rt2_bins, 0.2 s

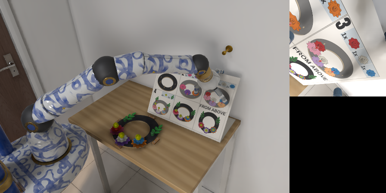R 674 -407 214, 66 1 -75, 38 -87 32, 142, tips 0 -82 147, 73 43 145, -71 41 146. Base. Camera -163 -756 777, 61 57 -56, 64 -77 -8

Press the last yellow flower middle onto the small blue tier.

0 120 133 128 128 128 130 0 128 128 128 128 127 129 128 128 128 128 128 128
